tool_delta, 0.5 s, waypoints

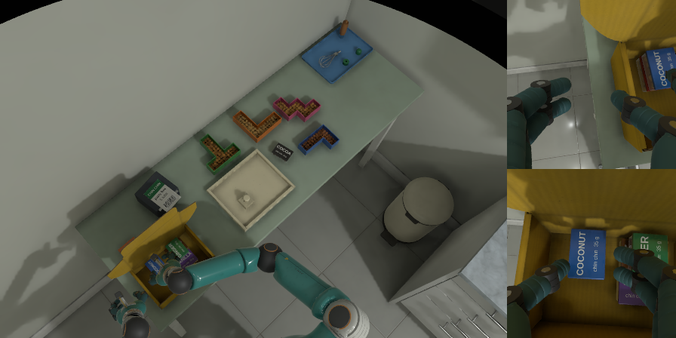R -233 1607 346, -38 85 37, 64 -5 76, 44, tips 0 -31 146, 12 30 147, -12 30 147. L -324 1580 232, -31 83 47, 84 0 55, 40, tips 0 29 146, 12 -28 147, -12 -29 147. Base. Camera 1714, 5 91 40, 100 -5 0

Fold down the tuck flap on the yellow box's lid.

R530521443505503458496t500502500i500498500m500498500 L460567496511498483488t500492498i500506499m500506499 B500500500
